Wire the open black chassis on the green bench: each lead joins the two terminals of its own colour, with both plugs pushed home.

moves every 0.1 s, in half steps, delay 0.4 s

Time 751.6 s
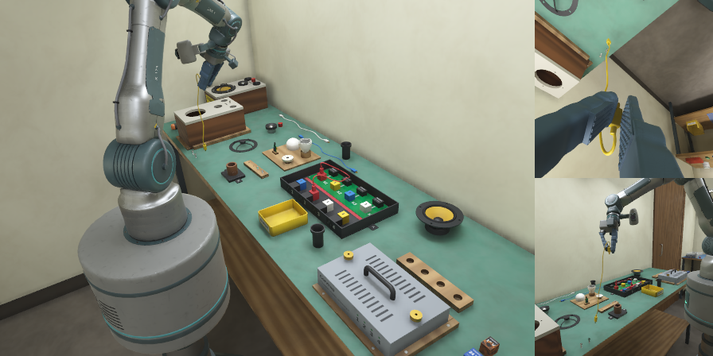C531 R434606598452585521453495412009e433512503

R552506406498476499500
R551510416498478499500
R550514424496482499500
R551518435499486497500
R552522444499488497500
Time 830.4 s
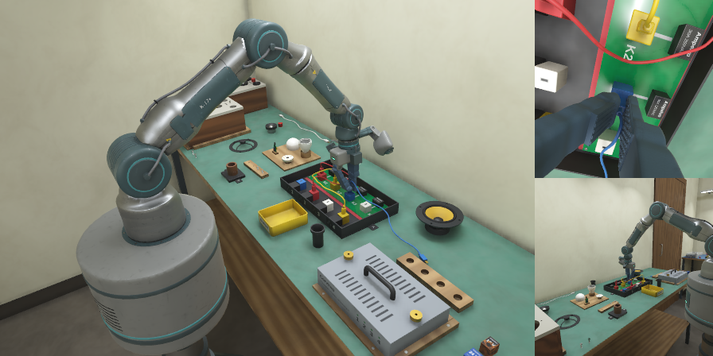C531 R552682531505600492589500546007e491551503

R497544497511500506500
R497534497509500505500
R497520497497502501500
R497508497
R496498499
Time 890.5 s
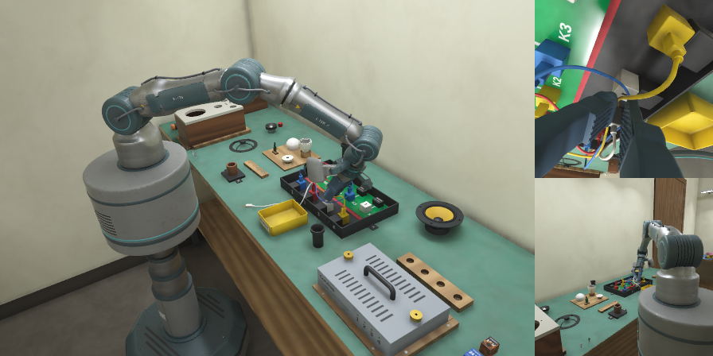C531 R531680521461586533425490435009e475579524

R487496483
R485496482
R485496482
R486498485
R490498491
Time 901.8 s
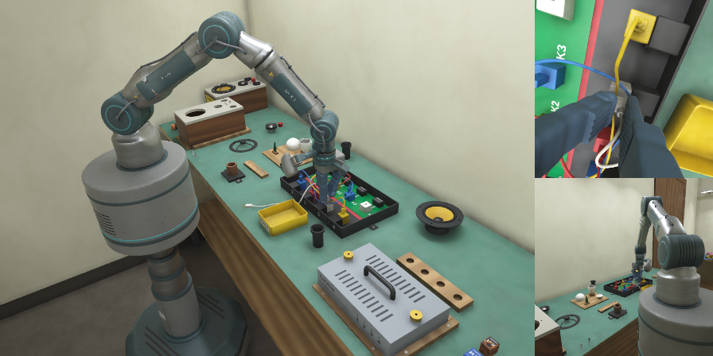C531 R528682521498600504411500454010e465549533

R498532499522500511500
R497534503
R494536504496502501500
R494540506485502495500
R492542506483502494500
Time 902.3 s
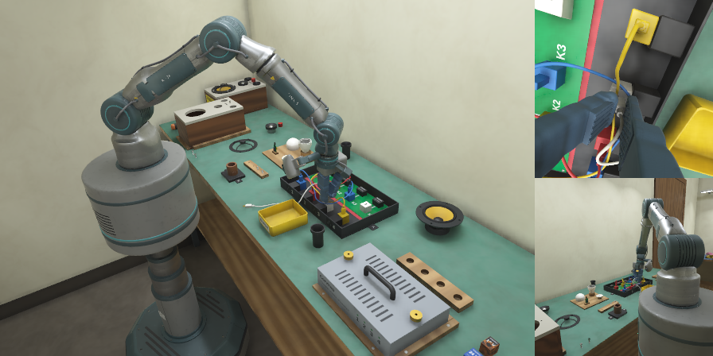C531 R529682520494599513412501453007e466552531

hold
R492542504503500505500
hold
hold
hold
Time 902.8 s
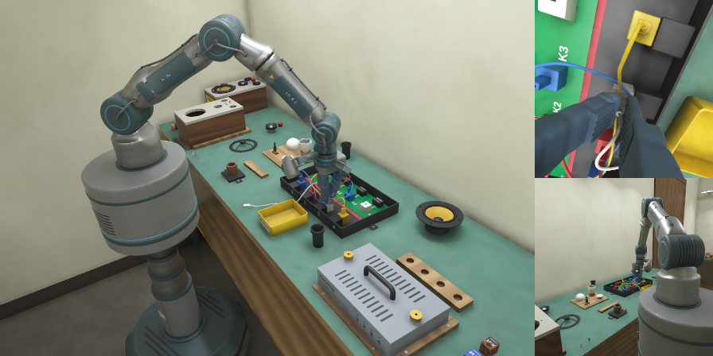C531 R529682521498600507411501454007e466551532

R491544501506500506500
R491544501510500508500
R491544501501500503500
R492542504491500497500
R492534504494500500500
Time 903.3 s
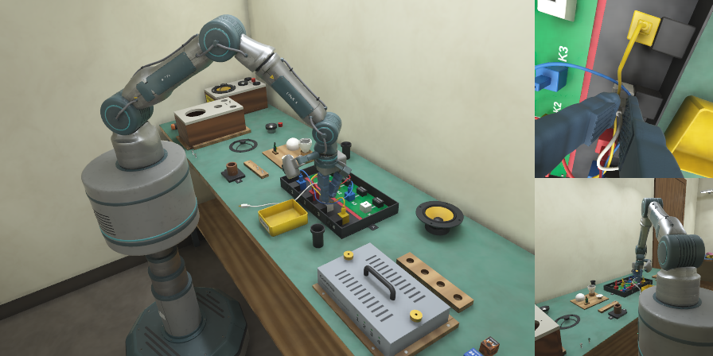C531 R529682521497600508411501454007e466551532

R492522504500500506500
R493510502504500508500
R493500502
R493498502
R493498502
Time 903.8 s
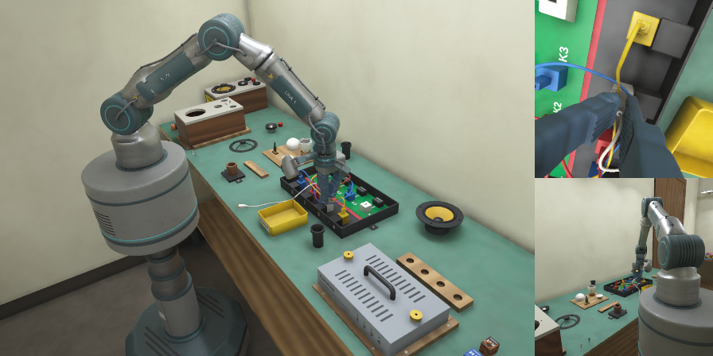C531 R529682521498600508411502454007e466550532

hold
hold
R493498502500500500514
R493492502500500500516
R493476502
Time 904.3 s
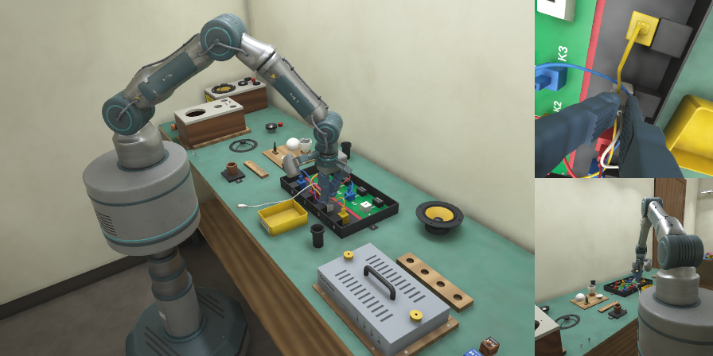C531 R529681520496600509411500454007e465550532

R496460501501500503508
R494434498
R487420500500502500500
R458434511495510503500
R430460521487518508504
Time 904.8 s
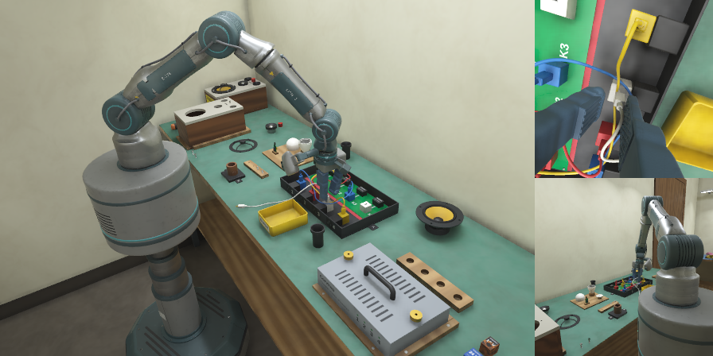C531 R529679521496600508411500454026e464548532

R420482524478530516500
R428492520472540520500
R433500518468544521500
R434502516467546523504
R436500517467546523500
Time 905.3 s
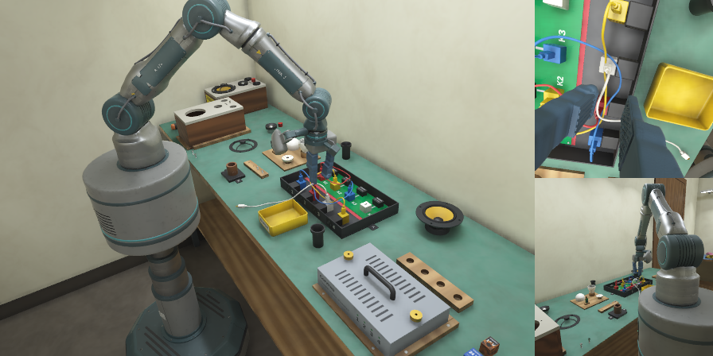C531 R519664523492600503408494462030e456536536

R438502515467546523500
R440504516467546523500
R442504517468546521505
R441502518468546521500
R439504518467546523500
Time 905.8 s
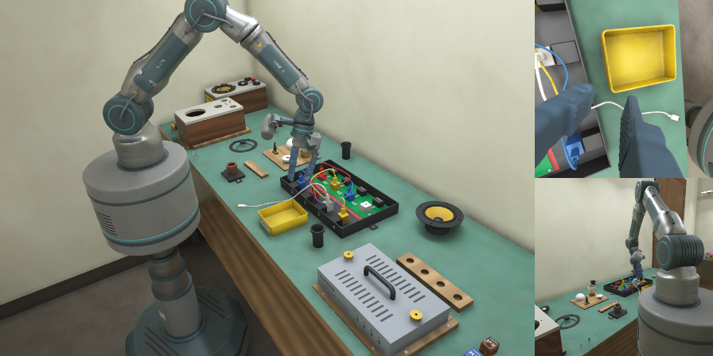C531 R503664527471594482404471506034e456534545

R439506518467546523500
R441506520468546521504
R439508520468546521500
R438510522468546521500
R438514522470546522500
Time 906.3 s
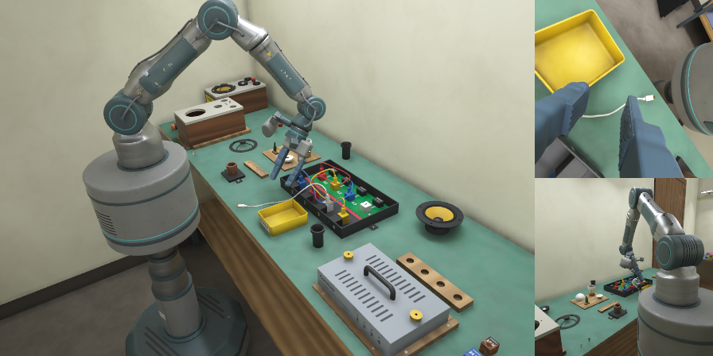C531 R488666532444579473423463552039e462541550

R439518524470542520503
R440524522476534515500
R442530521484524511500
R454528517492512506500
R469524511497504501500
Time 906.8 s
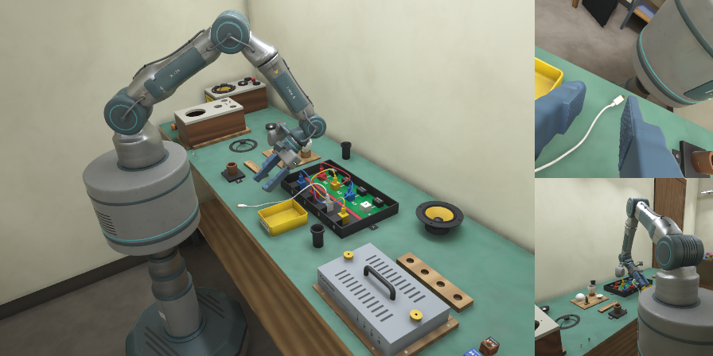C531 R473669537422559480458473587046e468551551

R484512505
hold
R498498499
hold
hold
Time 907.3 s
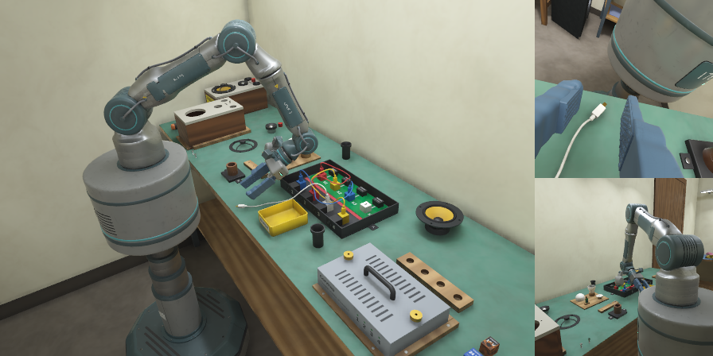C531 R462676541415551486473481594046e472558551

hold
R487510494500500500494
R477524486500500500487
R470536482
R472538482500500500485
R478536489
R487530494
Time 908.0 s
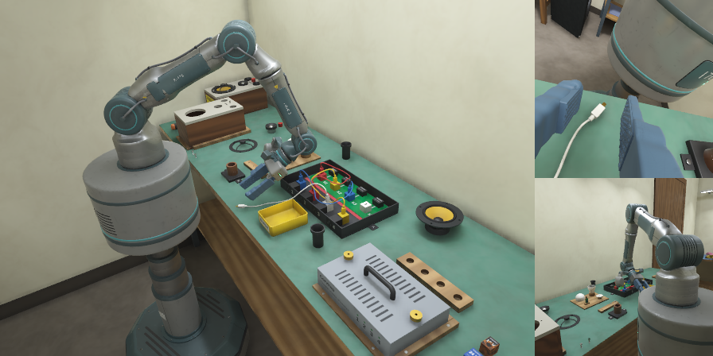C531 R461677541416552486473481594046e472558551

R492526497501500498500
R492520499
R494510500
R496510501
hold
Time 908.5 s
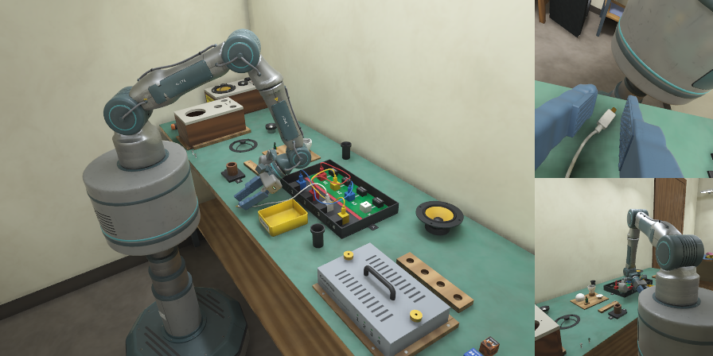C531 R456686537415551486473480594031e475565548

hold
R496500501
R496494501
R497494501
R498496499502500501496
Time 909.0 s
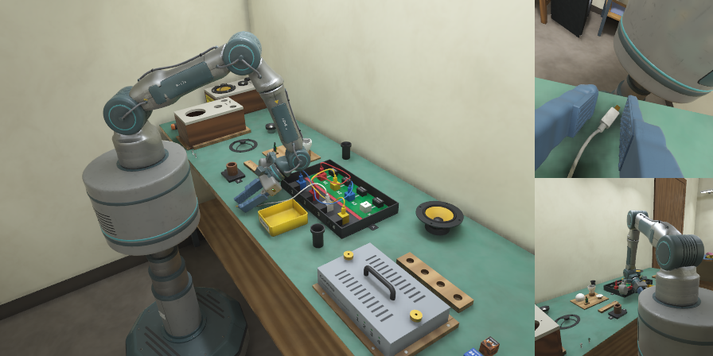C531 R455688537416552485473482595030e476566548

R498504499
R498510499
R497510501
R497508501503500499474
hold
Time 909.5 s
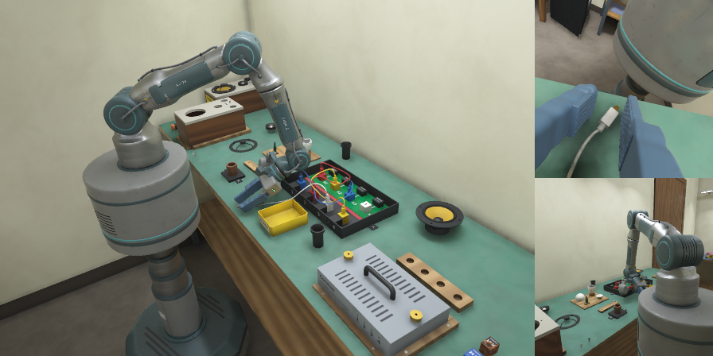C531 R455688537415552486473481594031e475566548

hold
hold
R495502503
hold
hold
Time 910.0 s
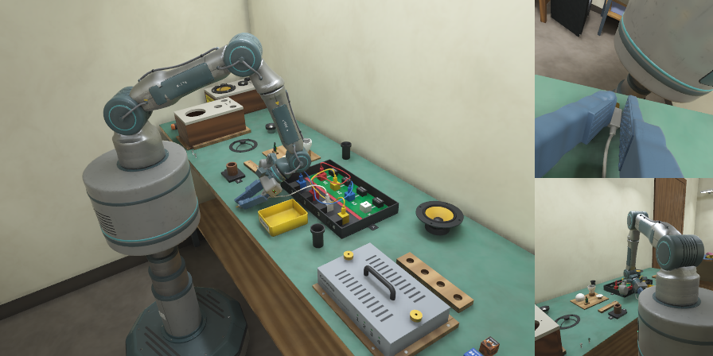C531 R456689537415551486473481594010e476567548

R495484503
R497464501
R509442497503498499500
R525430489507494498500
R546426483519486494500
R561428480528476490500
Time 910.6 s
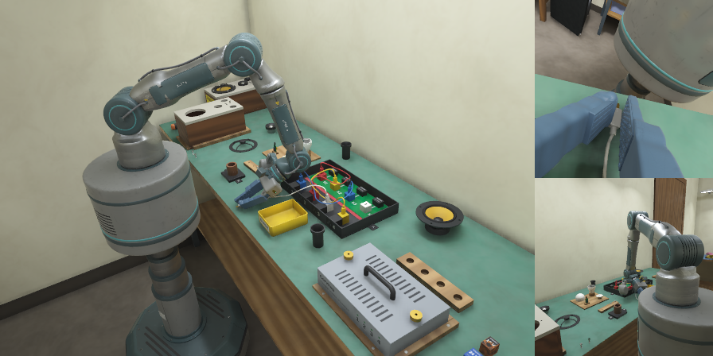C531 R456688537415552486473480594009e476566548

R570436479536468487500
R573446478539466485500
R575456478540466486500
R575464478540466486500
R575470478541466484500
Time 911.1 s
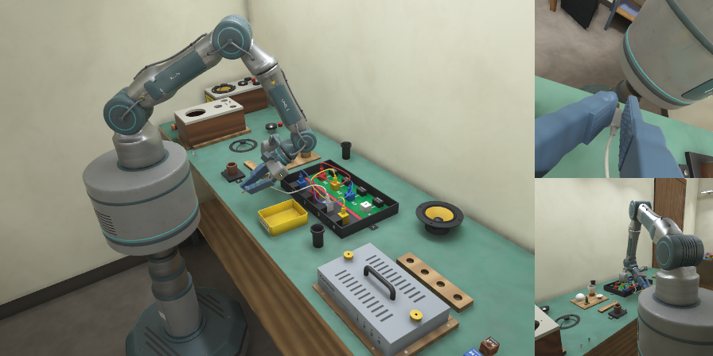C531 R464672535419557485463470588009e469552547

R577472477539466483500
R580478476539466483500
R583482477539466483500
R586488476539468485500
R583492477533472488500
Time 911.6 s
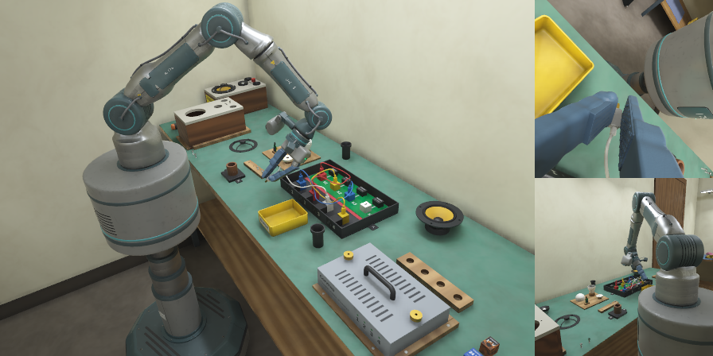C531 R485662529432572487435450557009e464544544

R573500478522480490500
R561506482511490493500
R542508489503496497500
R526506492
R510502495
